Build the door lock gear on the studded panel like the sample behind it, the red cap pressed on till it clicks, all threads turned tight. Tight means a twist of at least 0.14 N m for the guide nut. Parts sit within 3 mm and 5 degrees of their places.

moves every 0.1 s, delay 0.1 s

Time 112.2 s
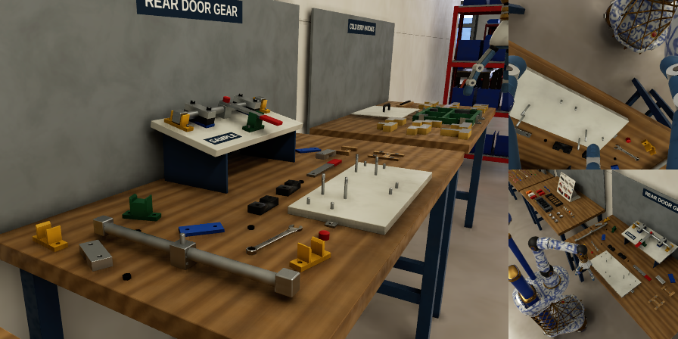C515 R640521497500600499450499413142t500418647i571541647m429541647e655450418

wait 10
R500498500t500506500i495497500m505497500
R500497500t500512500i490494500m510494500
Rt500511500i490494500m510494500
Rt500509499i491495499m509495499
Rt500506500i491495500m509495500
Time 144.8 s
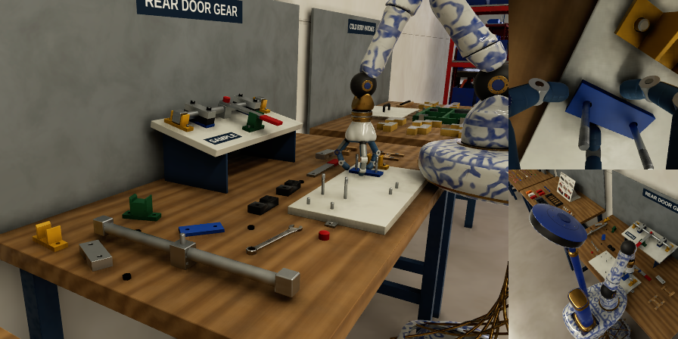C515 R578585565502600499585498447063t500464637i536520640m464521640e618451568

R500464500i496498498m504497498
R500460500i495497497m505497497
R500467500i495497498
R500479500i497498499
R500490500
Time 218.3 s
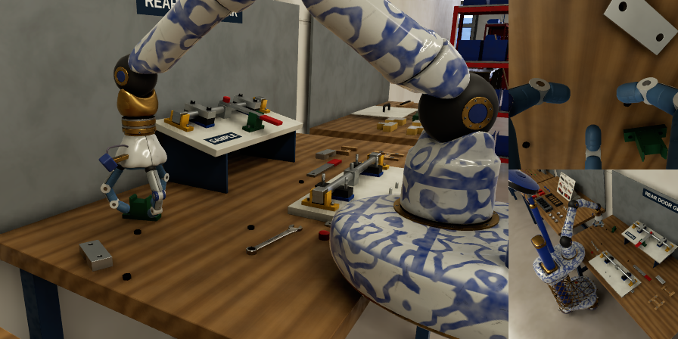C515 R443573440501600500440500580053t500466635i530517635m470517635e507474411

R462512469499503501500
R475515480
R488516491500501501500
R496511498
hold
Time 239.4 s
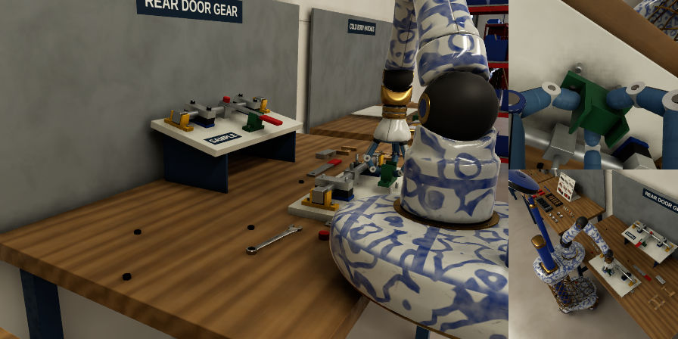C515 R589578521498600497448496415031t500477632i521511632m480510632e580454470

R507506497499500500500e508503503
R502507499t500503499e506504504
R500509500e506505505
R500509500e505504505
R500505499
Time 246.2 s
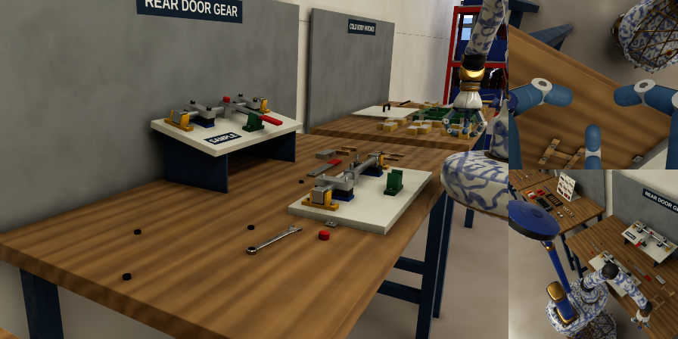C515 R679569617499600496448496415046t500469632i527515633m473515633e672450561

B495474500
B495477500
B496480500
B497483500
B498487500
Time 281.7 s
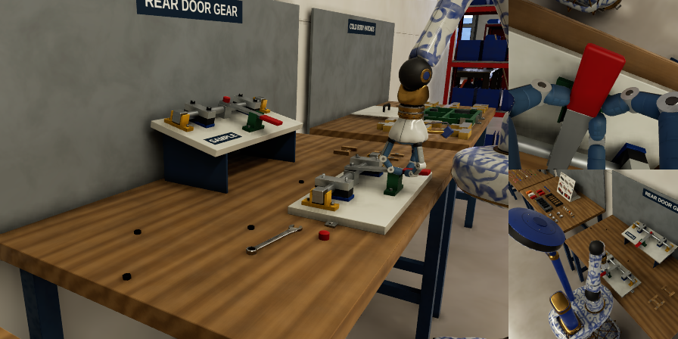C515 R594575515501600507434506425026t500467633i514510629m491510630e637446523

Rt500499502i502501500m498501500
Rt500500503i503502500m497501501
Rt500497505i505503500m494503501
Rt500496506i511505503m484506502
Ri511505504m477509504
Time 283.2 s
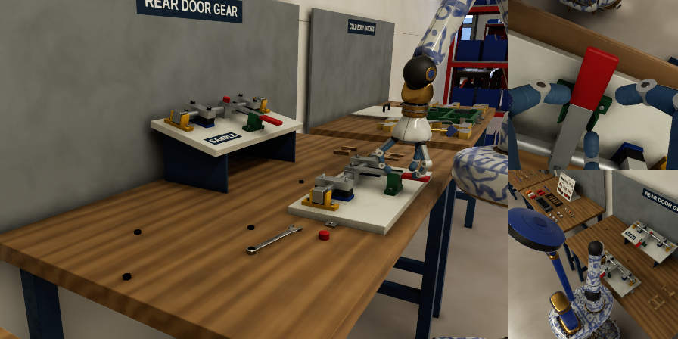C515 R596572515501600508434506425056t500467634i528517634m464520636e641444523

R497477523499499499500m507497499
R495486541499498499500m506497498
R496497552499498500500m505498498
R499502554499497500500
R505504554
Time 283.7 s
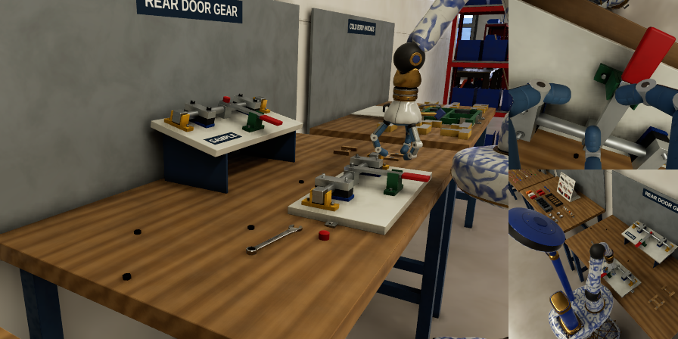C515 R595567535501600505437504423050t500467634i528517634m471517634e646442531

R509505554500498500500
R514505552500498500500
R518504551500497500500
R521504550
R523504549500498500500
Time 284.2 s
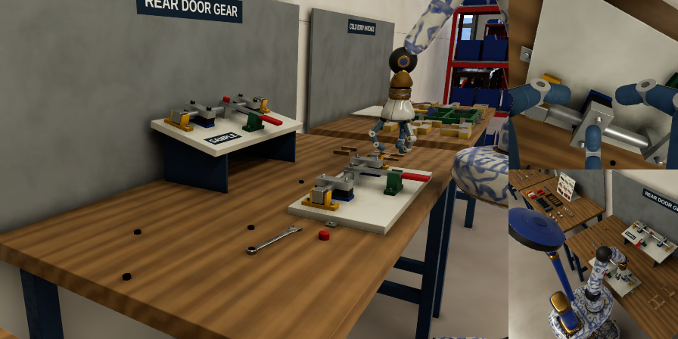C515 R603570563501600503440503420050t500467634i528517634m471517634e648443542

R524504549500498500500
R523504549500498500500
R522505550500498500500
R520504550500498500500
R519504551500498500500e501508523
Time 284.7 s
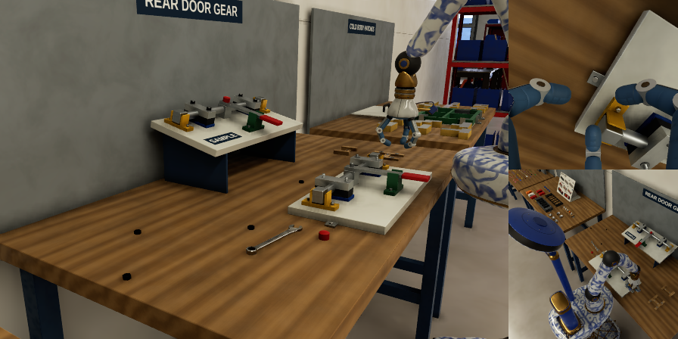C515 R616572592500600501444501417050t500467634i528517634m471517634e652445555

R517503551501498500500e501510524
R515503551501498500500e503512526
R515503552e504514527
R514503552500499500500e504515528
R513502552
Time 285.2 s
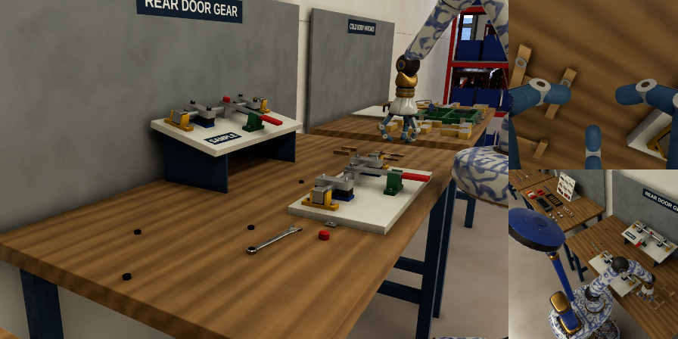C515 R625574620500600500446500416050t500467634i528517634m471517634e654452569

R513505551500499500500
R512510547
R508515533501499500500
R504517516
R501512504
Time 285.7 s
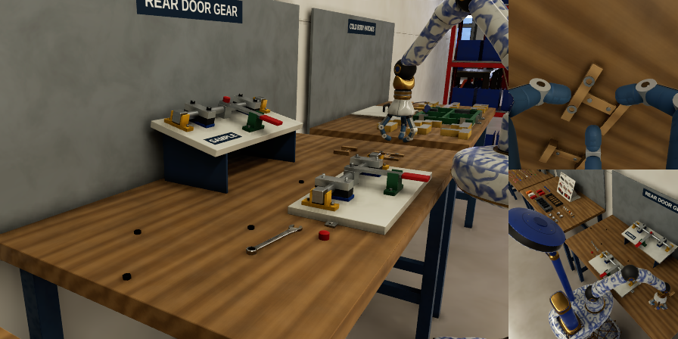C515 R629580637500600500447500415050t500467634i528517634m471517634e655463583

hold
hold
hold
R500502500t500504498i497498499m504498498
R500504501t500509498i492495499m509495498
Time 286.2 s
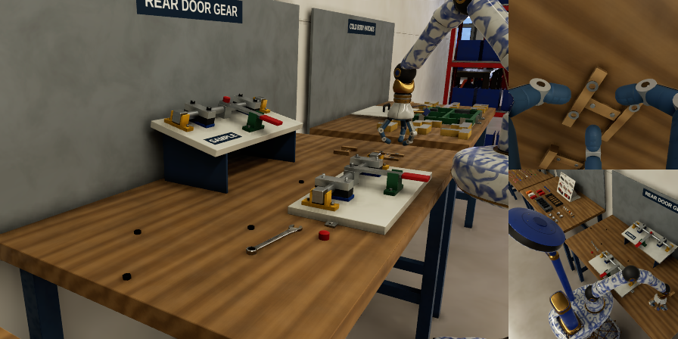C515 R629581637500600500447500415048t500468634i527516634m472516634e655463583

R500505501t500510499i491494499m510494499
R500504500t500507500i495497500m505497500
R500504500t500506500i495497500m504497500
R500504500t500502499i497498498m503498498
R500504500t500507496i490494494m510494494
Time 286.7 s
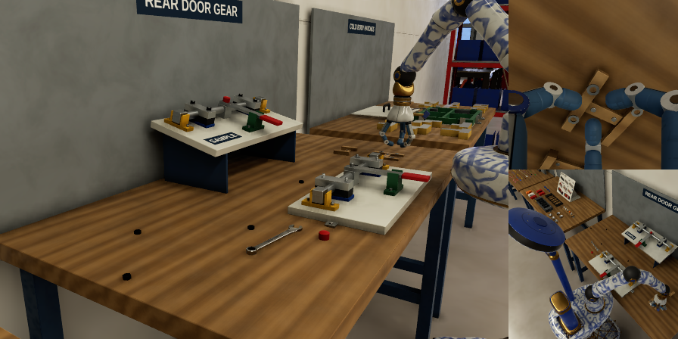C515 R629584638500600500447500415026t500480632i518510632m482510632e654465585

R500505500t500501500i498499500m502499500
R500505500t500503498i494497497m506497497
R500505500t500498502i503502503m497502503
R500506500
R500508500
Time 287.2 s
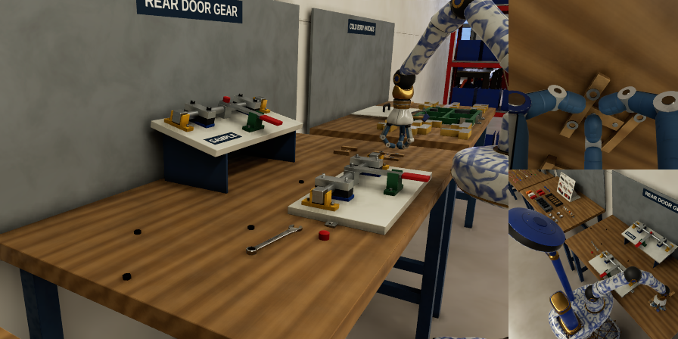C515 R629587638500600500447500415019t500482632i515509632m485509632e654466586

R500511501
R500511500
R500507500
hold
hold
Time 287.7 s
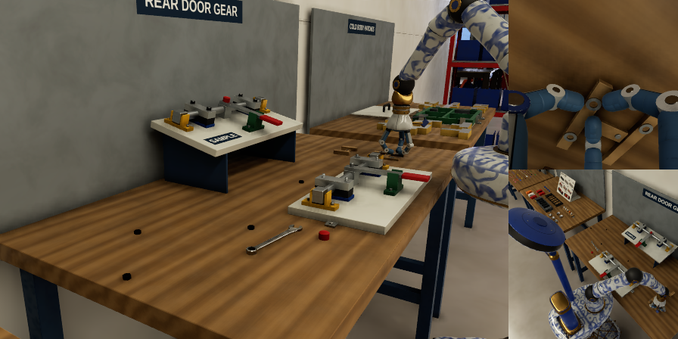C515 R629591638500600500447500415022t500481632i516509633m484509632e653469588

hold
Rt500505500i496497500m504498500
hold
Rt500505500i496497500m504497500
Rt500504500i495498500m504497500
Rt500504500i495498500m504497500
Rt500504500i495498500m505498500
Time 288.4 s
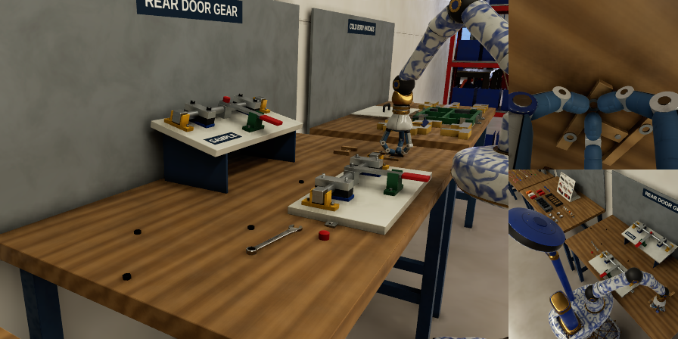C515 R629591638500600500447500415010t500488633i511506633m488506633e653468588

Rt500501498i497498497m503499497
Rt500503497i495497495m506497495
hold
Rt500503498m505498496
hold
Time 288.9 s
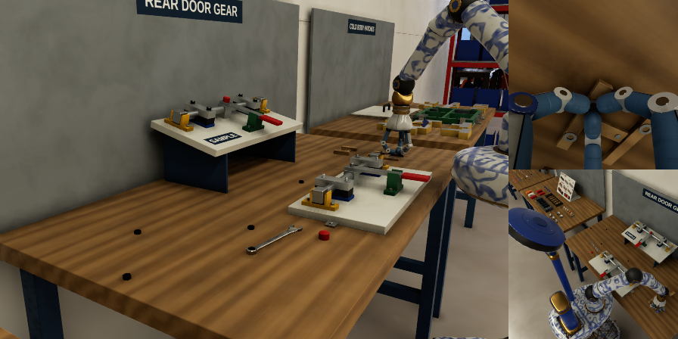C515 R629591638500600500447500415010t500487633i511506633m488506633e653469588

hold
hold
hold
R500491500
R499482498
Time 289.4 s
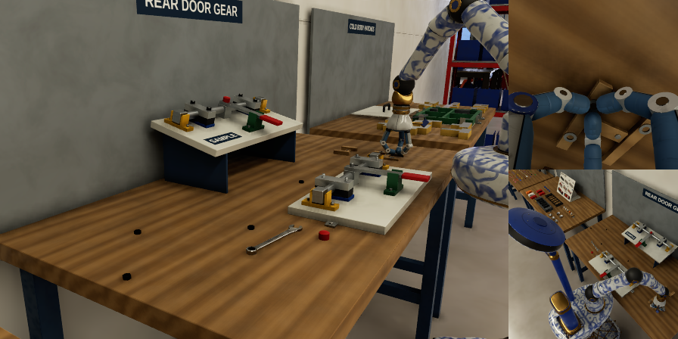C515 R629590638500600500447500415010t500487633i511506633m488506633e653468587

R493475487500498501500
R486474474500495500500
R480480462500493500500
R475488454499492500500
R473492451499491500500
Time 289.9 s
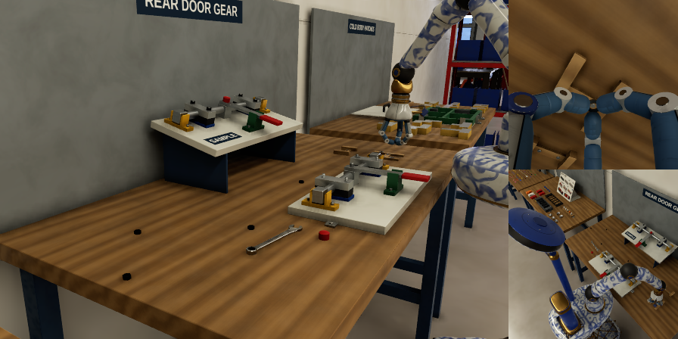C515 R623579625499600501454501411010t500487633i511506633m488506633e652457576

R472493451500491500500
R473493450500491500500
R473492450499491500500e488489474
R473492451499491500500
R472493451499491500500
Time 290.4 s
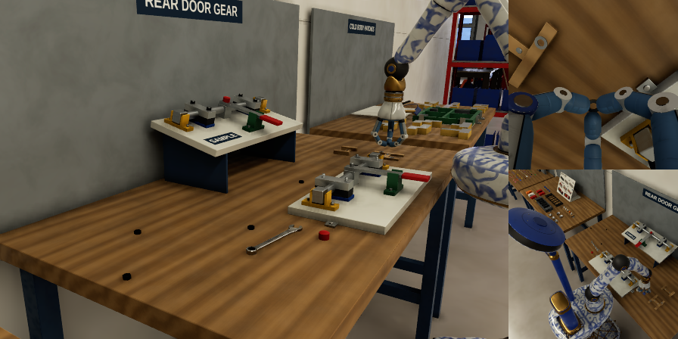C515 R608575599500600501469501405010t500487633i511506633m488506633e646450561

R473494450499491500500
R473493450499492500500
R473493450499492500500
R473493451499491500500
R474494452499491500500
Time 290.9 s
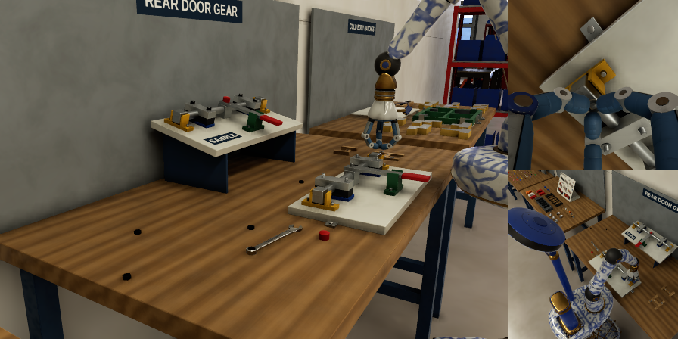C515 R593572572500600501485501401010t500487633i511506633m488506633e642448550

R475496455500492500500
R481501466500494500500
R489506479499496500500
R495505491
hold
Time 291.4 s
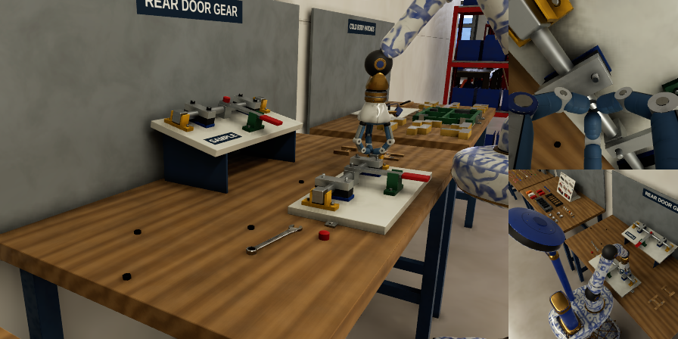C515 R583572555500600501497501400010t500487633i511506633m488506633e636449545

hold
hold
R509500506
R517501510
R516504510
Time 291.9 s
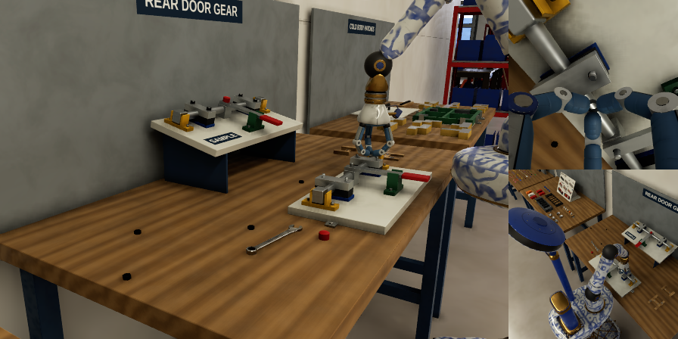C515 R585572556500600500497500400010t500487633i511506633m488506633e638448546

R510506506
R505507503
R502506501
R500504500
hold
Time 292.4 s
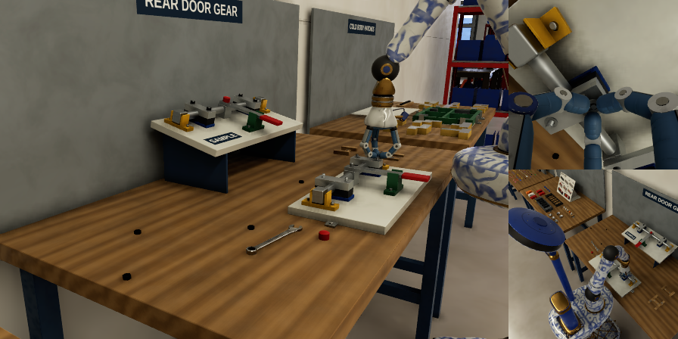C515 R589575558500600500497500400010t500487633i511506633m488506633e638449547

hold
hold
R500502501t500501499i498498498m503499498
R500503501t500501500i499500500m501500500
R500502500t500499500i501501500m499501500
Rt500498500i502501500m498501500
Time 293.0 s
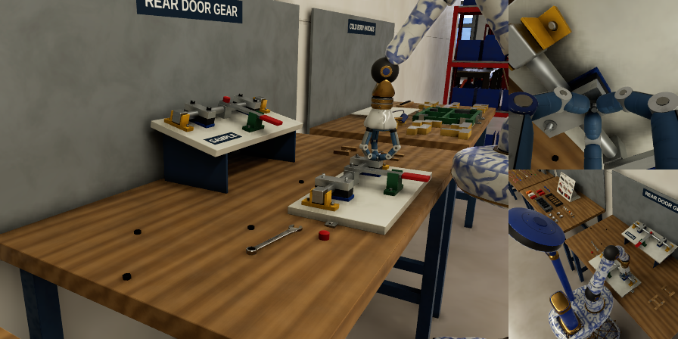C515 R589576558500600500497500400010t500487633i511507633m488506633e637449548

Rt500497500i503502500m497501500
R501497501t500494500i505503500m496503500
R502485504500501500500
R505474511500502500500t500497500
R513479526500506500500
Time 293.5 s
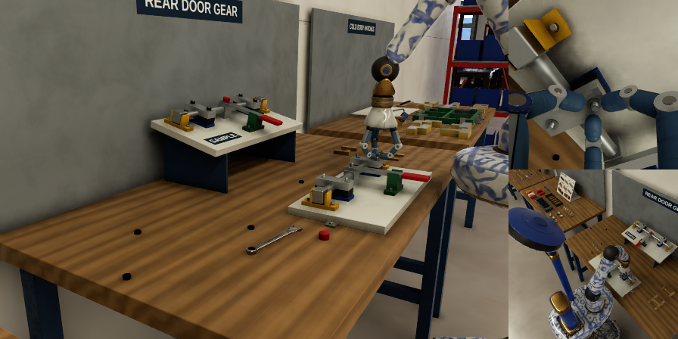C515 R589572559500600500496500400021t500481633i516509633m484509633e642446547

R519491541500509500500
R522500548500511500500
R523504549500511500500
R524506549500511500500
R524507549500512500500
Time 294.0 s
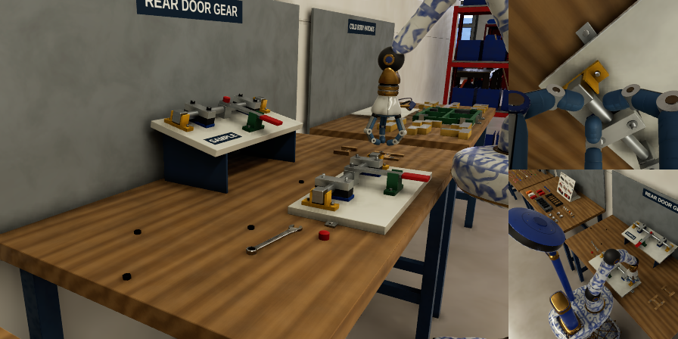C515 R600569582499600500478499402023t500481633i517510633m484510633e648447555

R523507549501512500500
R523507549501511499500
R523507549501511499500e501511520
R523508549501511500500e502512521
R522511546501511500500e502514524
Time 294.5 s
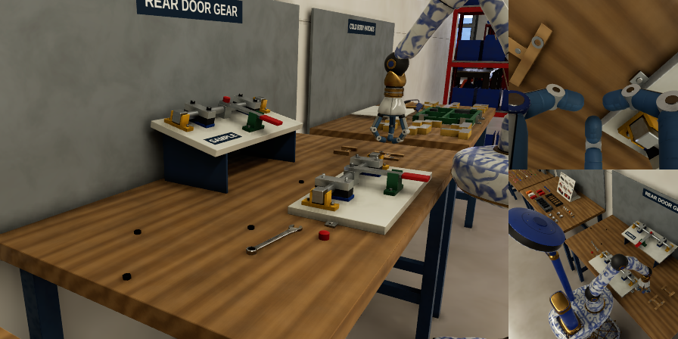C515 R613573608500600500458500409023t500481633i517510633m484510633e650452567

R520514542501510500500e502516525
R513517527500506500500e499514520
R506517512
R502511503501501500500
hold
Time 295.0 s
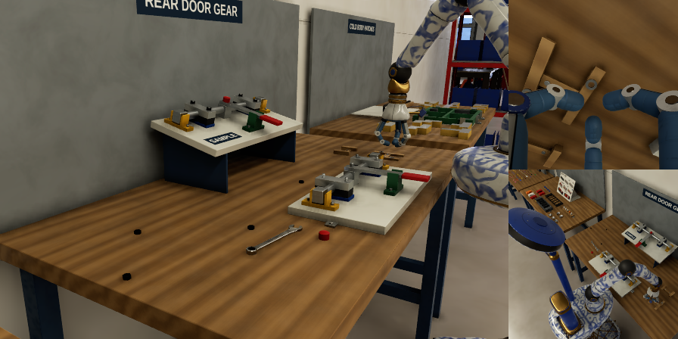C515 R620582623500600499447499415023t500481633i517510633m484510633e650459577

hold
hold
R499507500
R499514500
R500517501
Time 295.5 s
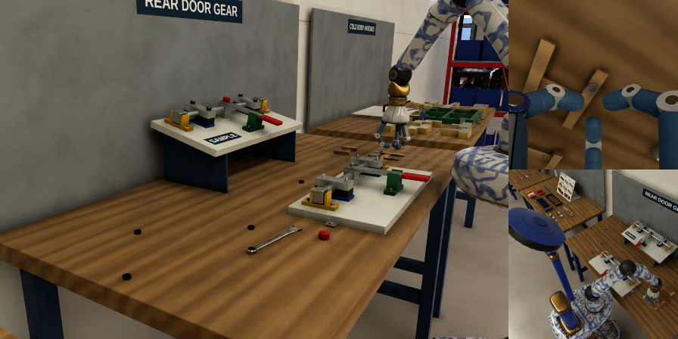C515 R620584623500600500447500415023t500481633i517510633m484510633e649460578

R500516500
R500513500
R500510500
R500506500
hold
